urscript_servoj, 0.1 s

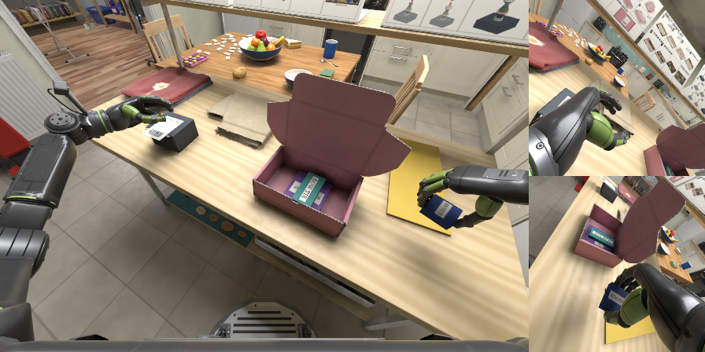R joints 42 119 -49 130 125 -41 -34, 306 -362 922, 2 -1 -100, 77 64 1, 49, tips 14 12 125, 20 76 125, 4 77 125, -13 77 122, -27 72 109. L joints 45 46 -22 65 123 -61 13, 599 282 966, -2 -99 -17, -100 2 -1, 42, tips 15 -18 124, 24 -75 125, 6 -76 125, -10 -40 66, -22 -39 59. Torso joints 319. Base. Head 0 50. Camera 97 0 1283, 64 0 -77, 0 -100 0
servoj([0.7333, 2.0781, -0.8481, 2.2718, 2.1758, -0.7112, -0.5949]) # right
rq_move(124) # right
set_thumb([0.014, 0.012, 0.125]) # right
set_index([0.020, 0.076, 0.125]) # right
set_middle([0.004, 0.077, 0.125]) # right
set_ring([-0.013, 0.077, 0.122]) # right
set_little([-0.027, 0.072, 0.109]) # right
servoj([0.7909, 0.8104, -0.3864, 1.1376, 2.1470, -1.0634, 0.2258]) # left
rq_move(143) # left
set_thumb([0.015, -0.018, 0.124]) # left
set_index([0.024, -0.075, 0.125]) # left
set_middle([0.006, -0.076, 0.125]) # left
set_ring([-0.010, -0.040, 0.066]) # left
set_little([-0.022, -0.039, 0.059]) # left
set_torso([0.319])
set_base([0.000, 0.000, 0.0000])
set_head([-0.0005, 0.8726])

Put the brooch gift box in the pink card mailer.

servoj([0.6838, 1.9371, -0.6918, 2.3125, 2.1343, -0.8181, -0.5778]) # right
rq_move(164) # right
set_thumb([0.014, 0.033, 0.122]) # right
set_index([0.021, 0.064, 0.123]) # right
set_middle([0.004, 0.070, 0.124]) # right
set_ring([-0.013, 0.074, 0.122]) # right
servoj([0.7912, 0.8101, -0.3871, 1.1371, 2.1461, -1.0630, 0.2259]) # left
set_index([0.024, -0.074, 0.125]) # left
set_ring([-0.010, -0.039, 0.066]) # left
set_little([-0.021, -0.039, 0.059]) # left
